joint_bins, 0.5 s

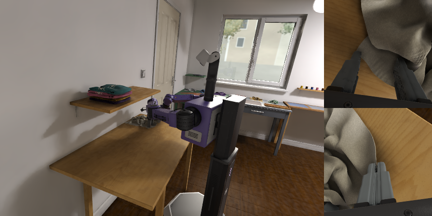R joints 82 53 92 100 39 90 54, 589 -245 61, 36 -6 -93, -48 -87 -13, 2. L joints 82 -9 90 43 -67 -103 -75, 580 -73 22, 4 2 -100, 34 -94 -1, 52. Torso joints 647. Base. Camera -356 1052 638, 56 -77 -29, -79 -61 7

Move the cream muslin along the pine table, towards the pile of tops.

128 128 128 127 128 128 128 0 125 124 129 118 130 129 85 134 128 128 128 128
